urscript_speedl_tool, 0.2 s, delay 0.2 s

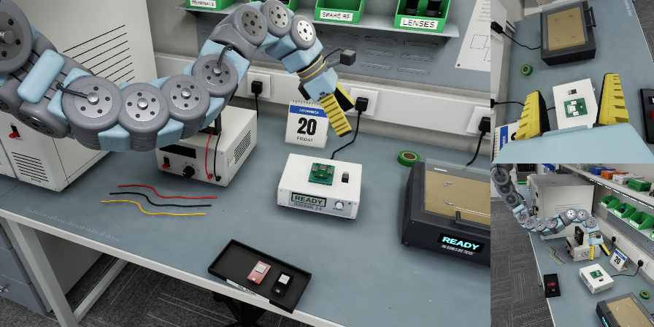R 230 419 746, 61 77 -17, -27 0 -96, 92. Base. Camera 672, 0 58 81, 100 0 0

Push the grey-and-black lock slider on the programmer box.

speedl(in_tool([-0.038, 0.001, 0.049, 0.00, 0.00, 0.00]), a=5)
rq_move(0)
set_base([0.000, 0.000, 0.00])
